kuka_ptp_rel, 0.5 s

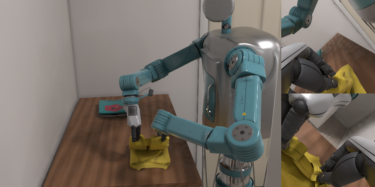R joints 74 -7 -73 67 71 -73 -23, 454 136 107, 0 -19 -98, -1 98 -19, 0, tips 14 35 125, 21 49 125, 5 51 126. L joints 28 59 -40 120 106 -52 -62, 348 136 107, 0 -39 -92, -1 92 -39, 0, tips 14 -37 125, 21 -53 126, 3 -52 126. Torso joints 290. Base. Camera 458 1301 683, -2 -95 -32, -100 3 -3

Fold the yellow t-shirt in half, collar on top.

R: PTP_REL {A1 2.02, A2 -6.08, A3 -10.67, A4 -12.21, A5 7.01, A6 9.50, A7 -3.12}
L: PTP_REL {A1 -6.27, A2 -0.30, A3 1.63, A4 -7.87, A5 6.28, A6 -0.79, A7 -14.22}
L: GRIP(0.0)
